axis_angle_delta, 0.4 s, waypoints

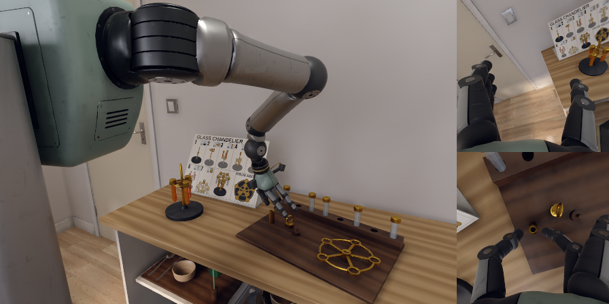R 569 -337 888, 20 -21 -96, -66 -75 3, 31, tips 0 -26 145, 23 101 130, 0 23 147, -23 103 129. L 424 411 1217, 89 -24 -38, -40 -81 -43, 126, tips 0 76 145, 23 -74 147, 0 -74 147, -23 -74 147. Base. Camera -352 -468 1345, 92 29 -26, 29 -96 -3

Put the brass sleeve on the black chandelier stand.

right position: 0.0 0.0 -1.7; rotation: -0.03 0.01 -1.00 11.7; gripper: 2.0; thumb: 0.0 0.6 0.0; index: 0.0 0.2 -0.2; middle: 0.0 -0.5 0.0; ring: 0.0 0.0 0.0
left position: 0.0 0.0 0.0
base: 0.0 0.0 0.0
